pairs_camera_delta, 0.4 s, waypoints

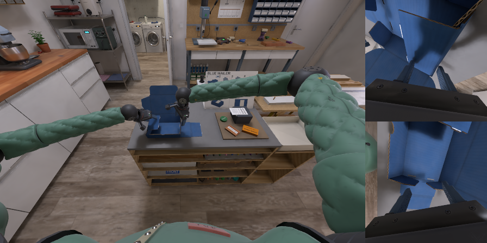R -18 -15 810, -11 58 80, -46 -75 48, 78. L -215 -19 842, 33 14 93, -92 25 29, 57. Base. Camera 1430, 0 -70 -71

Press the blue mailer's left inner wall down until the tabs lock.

R: position x=+7 y=+1 z=+2 rotation rx=-8.3 ry=+21.7 rz=+16.7 | L: position x=-1 y=+2 z=+2 rotation rx=-0.4 ry=-0.2 rz=+0.4 grip=-1 | base forward=+0 left=+0 turn_left=+0.0
